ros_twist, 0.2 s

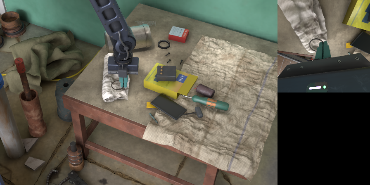R 863 -123 60, 0 0 -100, 74 -67 0, 2. Camera 172 -1022 1246, 44 51 -74, 76 -65 0

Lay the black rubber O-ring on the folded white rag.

twist: {linear: {x: 0.096, y: 0.161, z: -0.017}, angular: {x: 0.00, y: 0.00, z: 0.00}}
gripper: {position: 0.000}
